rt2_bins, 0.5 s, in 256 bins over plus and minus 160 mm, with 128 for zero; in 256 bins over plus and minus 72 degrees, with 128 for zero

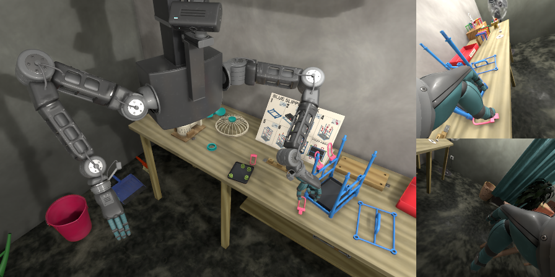R 288 -445 250, 0 0 -100, 100 0 0, 96, tips 15 -12 123, 21 106 124, 4 106 125, -13 107 122. L 539 266 136, 10 -9 -99, -66 -75 0, 31, tips 15 -15 125, 15 -79 125, 6 -44 74, -10 -40 66. Base. Camera 945 -468 1078, -66 40 -63, 54 84 -3

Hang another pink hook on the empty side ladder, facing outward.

0 128 128 128 128 128 128 0 128 128 128 128 128 128 128 128 128 128 128 128 109 143 77 114 112 109 172 128 128 128 128 128 128 128 128 128 128 128 128 128 128 128
